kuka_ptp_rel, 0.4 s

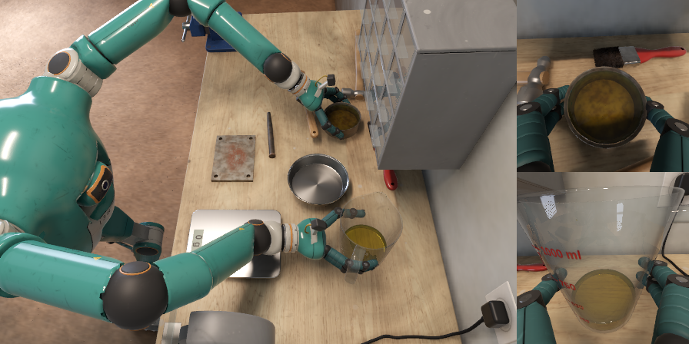R joints 125 46 -124 90 2 -56 -136, 767 -122 945, 98 7 -17, 7 -100 1, 102, tips 0 -61 145, 12 58 146, -12 57 147. L joints 126 65 -119 83 -111 25 -30, 751 255 912, 73 -13 -67, -16 -99 1, 95, tips 0 61 145, 12 -51 146, -12 -51 146. Torso joints 397. Camera 611 -464 1721, -8 55 -83, 100 4 -7

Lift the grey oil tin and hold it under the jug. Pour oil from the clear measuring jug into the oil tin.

R: PTP_REL {A1 0.57, A2 0.37, A3 0.02, A4 0.36, A5 0.41, A6 0.21, A7 -0.35}
R: GRIP(104.5)
R: SET_thumb({thumb_x 0.0, thumb_y -33.1, thumb_z 0.2})
R: SET_index({index_x 0.0, index_y 23.8, index_z -0.4})
R: SET_middle({middle_x 0.0, middle_y 23.8, middle_z -0.1})
L: PTP_REL {A1 0.18, A2 0.14, A3 0.03, A4 0.25, A5 -0.02, A6 0.19, A7 0.02}
L: GRIP(112.3)
L: SET_thumb({thumb_x 0.0, thumb_y 11.4, thumb_z 0.0})
L: SET_index({index_x 0.0, index_y -22.0, index_z 0.3})
L: SET_middle({middle_x 0.0, middle_y -19.3, middle_z 0.9})
